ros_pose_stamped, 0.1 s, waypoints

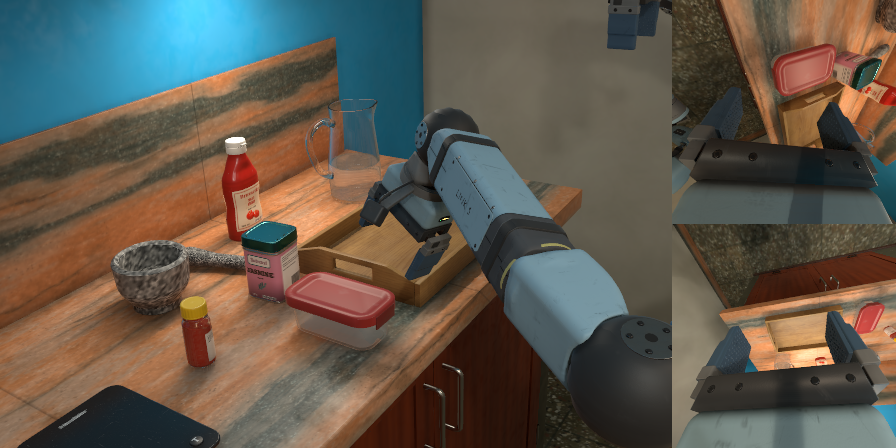R 433 13 418, 0 0 -100, 0 100 0, 94. L 608 409 204, 45 0 -89, 86 -28 43, 94. Camera 127 1176 647, 55 -73 -41, -81 -58 -6
right_pose: {position: {x: 0.4325, y: 0.0126, z: 0.4177}, orientation: {x: 0.000, y: -1.000, z: 0.000, w: 0.000}}
right_gripper: {position: 0.0940}
left_pose: {position: {x: 0.6080, y: 0.4089, z: 0.2043}, orientation: {x: 0.779, y: 0.583, z: 0.184, w: 0.138}}
left_gripper: {position: 0.0940}

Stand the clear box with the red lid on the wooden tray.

right_pose: {position: {x: 0.4324, y: 0.0124, z: 0.4177}, orientation: {x: 0.000, y: -1.000, z: 0.000, w: 0.000}}
left_pose: {position: {x: 0.6151, y: 0.3974, z: 0.1823}, orientation: {x: 0.862, y: 0.423, z: 0.250, w: 0.125}}
